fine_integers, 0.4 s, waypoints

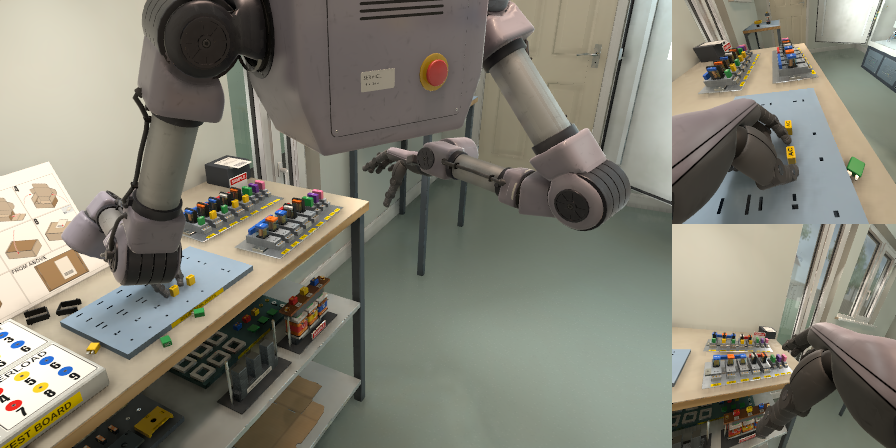R 316 -239 211, 45 38 -81, 89 -17 42, 96, tips 15 -12 123, 26 105 124, 5 106 125, -16 106 122, -40 102 103. L 424 256 34, -35 -29 -89, -71 71 5, 17, tips 15 -24 124, 22 -69 126, 5 -43 74, -11 -40 66, -27 -38 59. Base. Camera -614 393 655, 79 -43 -44, -50 -87 -3
31631,-23914,21101,21784,20127,9670,9600,1502,-1206,12306,2592,10546,12443,500,10636,12531,-1610,10622,12173,-3973,10204,10317,42450,25606,3411,10433,-24708,1791,1745,1470,-2356,12430,2242,-6883,12577,500,-4318,7432,-1134,-4043,6579,-2708,-3776,5919,0,0,0

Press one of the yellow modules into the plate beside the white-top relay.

31612,-23930,21106,21782,20122,9667,9600,1499,-1201,12307,2592,10539,12445,500,10631,12533,-1610,10615,12175,-3972,10200,10320,42121,25223,3559,11927,-29466,795,1752,1408,-2334,12430,2276,-6886,12576,500,-4326,7367,-1153,-4041,6589,-2744,-3810,5911,2,-12,0
